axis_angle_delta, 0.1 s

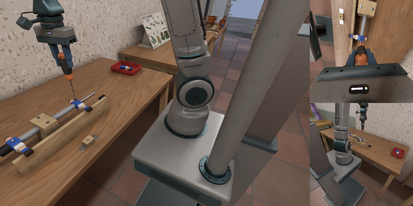R 497 122 251, 0 -1 -100, 97 25 0, 31. Base. Camera -30 470 490, 35 -73 -59, -89 -45 3

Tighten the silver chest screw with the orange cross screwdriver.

position: 0.1 -0.1 0.5; rotation: 0.24 -0.35 -0.90 0.6; gripper: 2.5
base: 0.0 0.0 0.0
